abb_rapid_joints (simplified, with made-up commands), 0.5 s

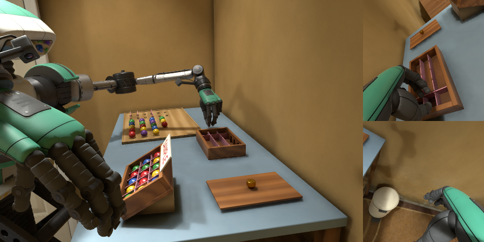R joints 114 82 -75 108 -97 81 -154, 520 -377 216, 0 0 -100, 100 0 0, 96, tips 15 -12 123, 21 106 124, 4 106 125, -13 107 122, -28 104 102. L joints 95 64 -76 62 121 -76 -66, 600 410 78, 5 -7 -100, -51 86 -8, 15, tips 14 -32 124, 24 -62 125, 6 -62 125, -10 -41 60, -22 -40 54. Torso joints 171. Base. Camera 700 -593 377, -20 94 -28, 98 19 -5
T_ROB_R: MoveAbsJ [114.3,81.9,-75.4,107.6,-96.6,81.0,-154.2], v10, fine, tool0;
T_ROB_R: g_MoveTo 96.0;
T_ROB_R: Set_thumb [15.0,-12.1,123.1];
T_ROB_R: Set_index [21.1,105.7,124.2];
T_ROB_R: Set_middle [4.0,106.4,125.3];
T_ROB_R: Set_ring [-12.5,106.7,121.6];
T_ROB_R: Set_little [-28.1,104.4,102.2];
T_ROB_L: MoveAbsJ [95.0,64.3,-75.5,61.5,120.9,-75.7,-66.0], v10, fine, tool0;
T_ROB_L: g_MoveTo 14.8;
T_ROB_L: Set_thumb [14.3,-32.0,123.8];
T_ROB_L: Set_index [23.7,-62.1,125.5];
T_ROB_L: Set_middle [5.7,-61.6,124.8];
T_ROB_L: Set_ring [-10.1,-40.6,60.0];
T_ROB_L: Set_little [-22.0,-40.5,53.9];
Set_torso [170.8];
Set_base [0.0,0.0,0.0];

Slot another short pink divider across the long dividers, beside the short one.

T_ROB_R: Set_index [21.1,105.6,124.2];
T_ROB_R: Set_ring [-12.6,106.7,121.6];
T_ROB_L: MoveAbsJ [90.8,88.4,-73.8,80.6,120.6,-67.2,-51.8], v300, fine, tool0;
T_ROB_L: g_MoveTo 16.1;
T_ROB_L: Set_thumb [15.2,-31.1,123.8];
T_ROB_L: Set_index [23.7,-62.7,125.5];
T_ROB_L: Set_middle [6.7,-63.0,125.9];
T_ROB_L: Set_ring [-10.0,-40.6,66.3];
T_ROB_L: Set_little [-21.5,-39.9,58.6];
